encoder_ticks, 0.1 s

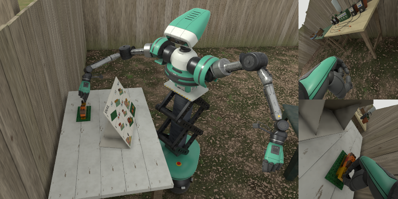R joints 67 64 -68 67 112 -51 -78, 594 -418 77, 23 -12 -97, 50 86 1, 3, tips 16 33 124, 16 58 125, 7 45 63, -10 43 56, -22 42 51. L joints 3 131 -72 86 43 30 90, 255 734 174, -1 0 -100, -90 -43 1, 0, tips 17 -37 106, 18 -57 108, 6 -43 74, -10 -40 66, -21 -39 59. Torso joints 232. Base. Camera 1157 872 1001, -57 -61 -55, -75 65 5
2806,2771,1274,2807,3326,1473,1162,3,16,33,124,16,58,125,7,45,63,-10,43,56,-22,42,51,2085,3536,1229,3024,2534,2389,3077,0,17,-37,106,18,-57,108,6,-43,74,-10,-40,66,-21,-39,59,232,0,0,2048

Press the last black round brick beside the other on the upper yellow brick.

2806,2772,1274,2807,3326,1473,1163,0,18,50,119,19,42,119,7,45,63,-10,42,56,-21,41,51,2085,3536,1229,3024,2534,2388,3077,0,17,-37,106,18,-58,108,6,-43,75,-10,-40,66,-21,-39,59,232,0,0,2048
